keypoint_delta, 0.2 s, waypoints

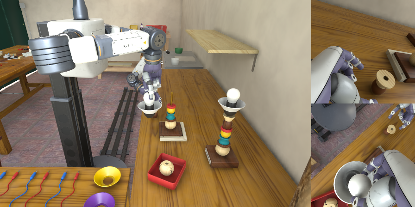R -20 327 710, 11 87 -49, -17 50 85, 25, tips 15 19 124, 15 72 125, 7 45 63, -10 43 56, -22 42 51. L -9 536 1053, 14 57 -81, -99 0 -17, 43, tips 14 -7 125, 15 -86 125, 6 -43 74, -10 -40 66, -21 -39 60. Base. Camera 588, 0 45 89, 100 -1 0

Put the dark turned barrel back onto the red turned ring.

R484460495538507527528493497t501515497i502485497m500500500r500500500l501498501 L500500500t500500500i500500500m500500499r500500500l501500499 B500501500
